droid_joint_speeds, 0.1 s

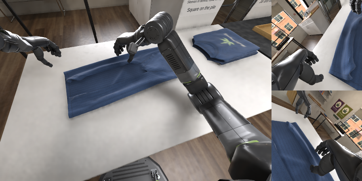R joints 66 18 -35 98 50 -82 2, 587 -29 105, 17 12 -98, 67 71 21, 47, tips 15 16 124, 21 78 125, 4 78 125, -12 78 122, -28 80 109. L joints 109 61 -98 94 85 -46 14, 615 289 97, 13 -5 -99, -91 39 -13, 46, tips 15 -17 125, 21 -78 125, 4 -78 125, -13 -78 122, -28 -80 109. Torso joints 180. Base. Head -9 46. Camera 155 -11 449, 56 -11 -82, -15 -99 3

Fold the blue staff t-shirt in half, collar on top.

[0.06, -0.22, -0.20, 0.12, 0.23, -0.20, -0.08, 0.51, 0.000, 0.000, 0.000, 0.000, 0.000, 0.000, 0.000, 0.000, 0.000, 0.000, 0.000, 0.000, 0.000, 0.000, 0.000, -0.11, -0.04, 0.11, -0.19, 0.48, -0.04, -0.80, 0.52, 0.000, 0.000, 0.000, 0.000, 0.000, 0.000, 0.000, 0.000, 0.000, 0.000, 0.000, 0.000, 0.000, 0.000, 0.000, 0.000, 0.000, 0.000, 0.00, 0.00, 0.00]
